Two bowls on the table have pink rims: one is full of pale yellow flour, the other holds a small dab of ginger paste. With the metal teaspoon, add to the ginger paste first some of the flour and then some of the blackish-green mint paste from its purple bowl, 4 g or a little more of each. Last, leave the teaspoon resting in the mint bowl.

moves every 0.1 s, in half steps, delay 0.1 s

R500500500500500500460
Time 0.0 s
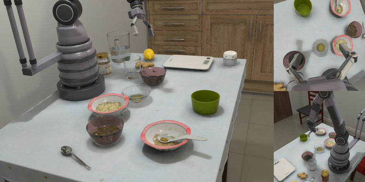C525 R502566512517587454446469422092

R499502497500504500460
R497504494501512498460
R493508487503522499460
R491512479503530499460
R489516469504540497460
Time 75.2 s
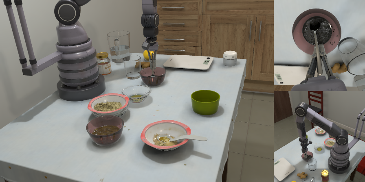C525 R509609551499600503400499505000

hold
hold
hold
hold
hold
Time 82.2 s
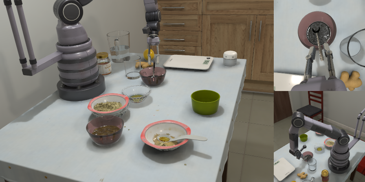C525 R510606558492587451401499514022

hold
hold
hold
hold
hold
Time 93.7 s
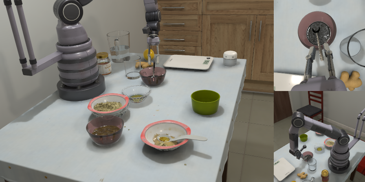C525 R510606558492587451401499514022

hold
hold
hold
hold
hold
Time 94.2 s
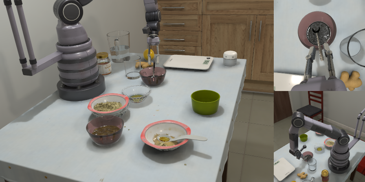C525 R510606558492587451401499514022

hold
hold
hold
hold
hold
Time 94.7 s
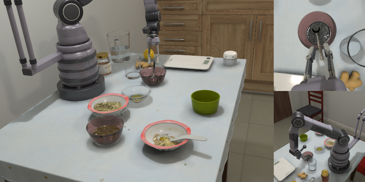C525 R510606558492587451401499514022

hold
hold
hold
hold
hold
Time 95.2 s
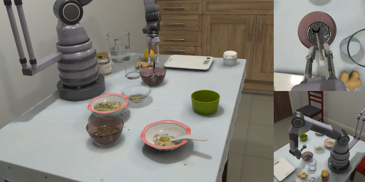C525 R510606558492587451401499514022

hold
hold
hold
hold
hold
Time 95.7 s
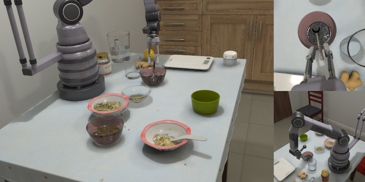C525 R510606558492587451401499514022

hold
hold
hold
hold
hold
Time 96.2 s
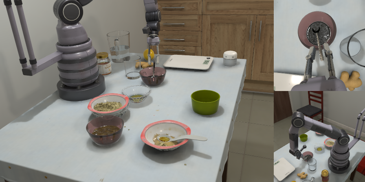C525 R510606558492587451401499514022

hold
hold
hold
hold
hold
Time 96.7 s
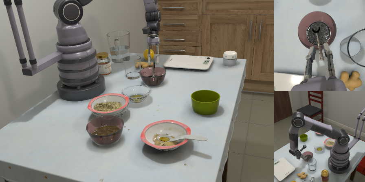C525 R510606558492587451401499514022

hold
hold
hold
hold
hold
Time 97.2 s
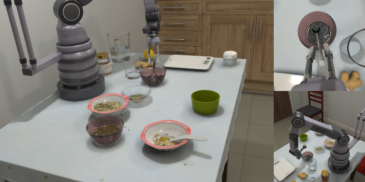C525 R510606558492587451401499514022

hold
R500510491
R498520483501498498500
R497524480
R499522481502498501500
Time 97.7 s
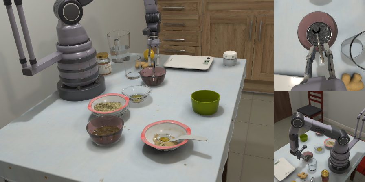C525 R510608556493587451401500514022

R498518483502498501500
R498514487
R499510493500498500500
R500506496
R499502497
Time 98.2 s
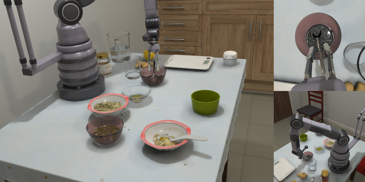C525 R510613553494588452401500512022

hold
hold
hold
hold
hold
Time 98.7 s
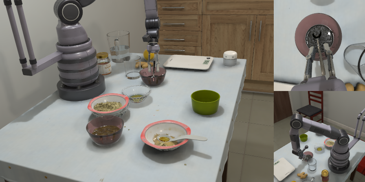C525 R509613552494588452401500512022

hold
hold
hold
hold
hold
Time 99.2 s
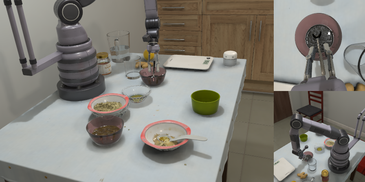C525 R509613552494588452401500512022

hold
hold
hold
hold
hold
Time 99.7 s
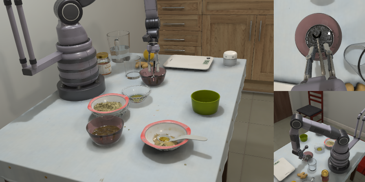C525 R509613552494588452401500512022

hold
hold
hold
hold
hold
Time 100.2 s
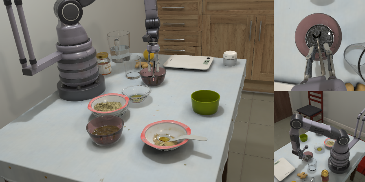C525 R509613552494588452401500512022

hold
hold
hold
hold
hold
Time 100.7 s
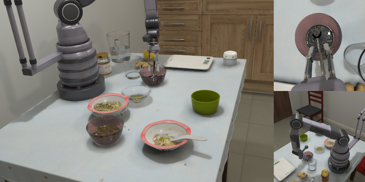C525 R509613552494588452401500512022

hold
hold
hold
hold
hold
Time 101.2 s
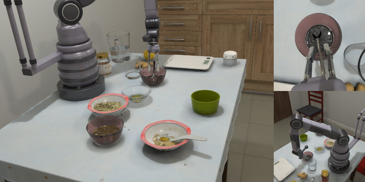C525 R509613552494588452401500512022

hold
hold
hold
hold
hold
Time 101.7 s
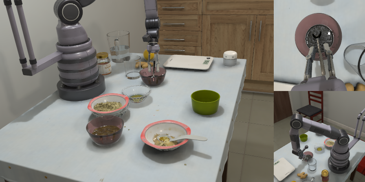C525 R509613552494588452401500512022

hold
hold
hold
hold
hold
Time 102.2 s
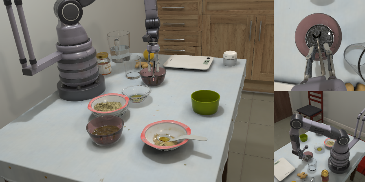C525 R509613552494588452401500512022

hold
hold
hold
hold
hold
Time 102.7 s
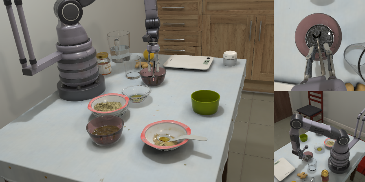C525 R509613552494588452401500512022

hold
hold
hold
hold
hold
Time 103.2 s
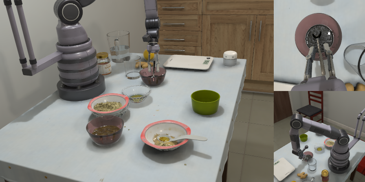C525 R509613552494588452401500512022

hold
hold
hold
hold
hold
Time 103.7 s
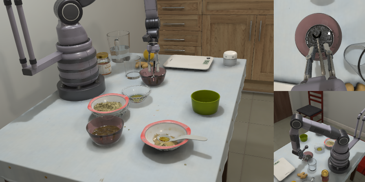C525 R509613552494588452401500512022

hold
hold
hold
hold
hold
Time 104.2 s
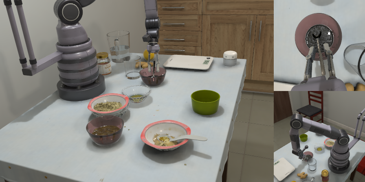C525 R509613552494588452401500512022

hold
hold
hold
hold
hold
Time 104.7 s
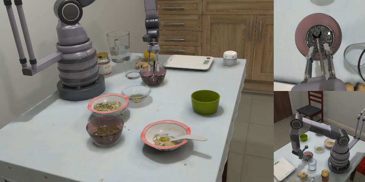C525 R509613552494588452401500512022

hold
hold
hold
hold
hold
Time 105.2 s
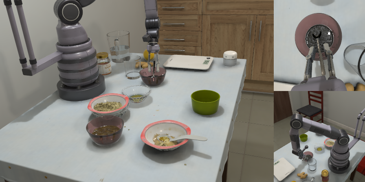C525 R509613552494588452401500512022

hold
hold
hold
hold
hold
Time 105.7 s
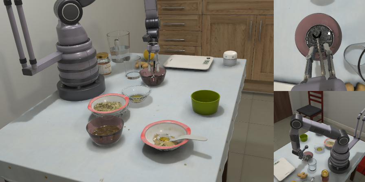C525 R509613552494588452401500512022

hold
hold
hold
hold
hold
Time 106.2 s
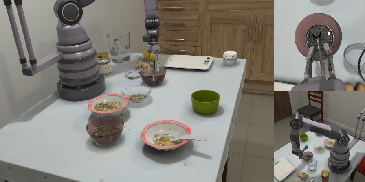C525 R509613552494588452401500512022

hold
hold
hold
hold
hold
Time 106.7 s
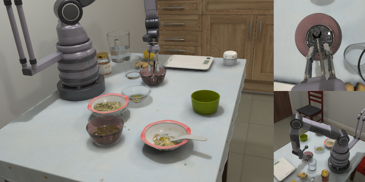C525 R509613552494588452401500512022

hold
hold
hold
hold
hold
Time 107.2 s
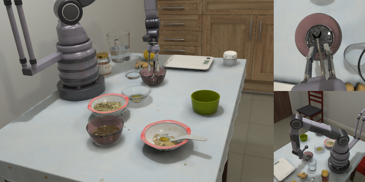C525 R509613552494588452401500512022

hold
hold
hold
hold
hold
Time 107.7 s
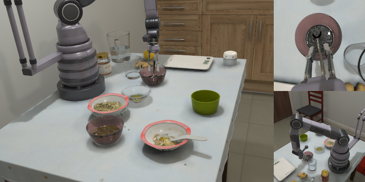C525 R509613552494588452401500512022

hold
hold
hold
hold
R500500500500500500478
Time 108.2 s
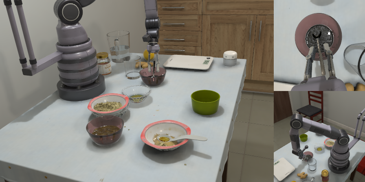C525 R509613552494588452401500512022

hold
hold
hold
hold
hold
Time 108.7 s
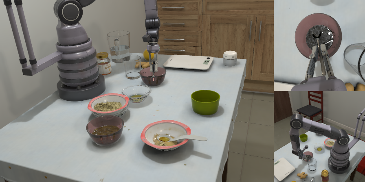C525 R509613552494588452401500512006

hold
hold
R500498500496500500500
R496486503474500502500
R493474508451500505500
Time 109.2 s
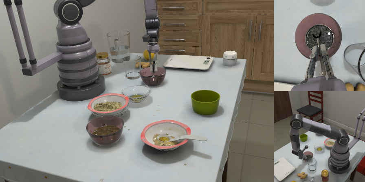C525 R509613552494587451401500512005

R493476512441498509500
R497484514442498510500
R500494512456500506500
R500502509470500502500
R500504504484500500500
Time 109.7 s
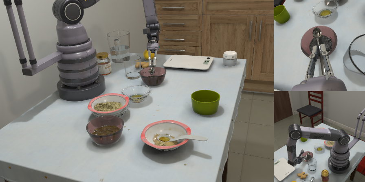C525 R509608555490556418401499511005

hold
hold
hold
hold
hold
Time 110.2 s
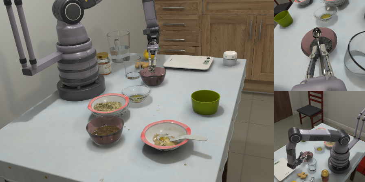C525 R509609556490550414401500511005

hold
hold
hold
hold
hold
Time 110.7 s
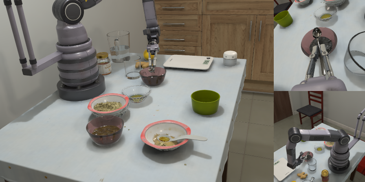C525 R509609556490550414401500511005

hold
hold
hold
hold
hold
